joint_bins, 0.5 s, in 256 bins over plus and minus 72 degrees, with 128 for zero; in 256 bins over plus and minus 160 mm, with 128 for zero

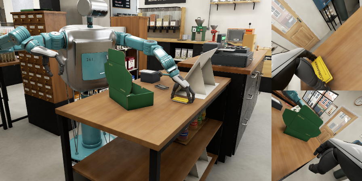R joints 78 83 -55 100 117 -61 -36, 499 -373 204, 14 15 -98, 65 73 21, 33, tips 15 23 125, 21 71 126, 4 71 125. L joints 92 18 -96 41 60 -53 57, 741 243 17, 0 0 -100, -94 -33 0, 96, tips 15 10 123, 21 -103 125, 4 -106 125. Torso joints 243. Base. Camera 1512 -651 425, -77 57 -30, 59 81 0

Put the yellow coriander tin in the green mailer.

128 128 128 128 128 128 128 87 128 128 128 128 128 128 128 128 128 128 128 128 128 128 128 128 195 128 114 129 127 138 130 129 135 129 128 128 128 128
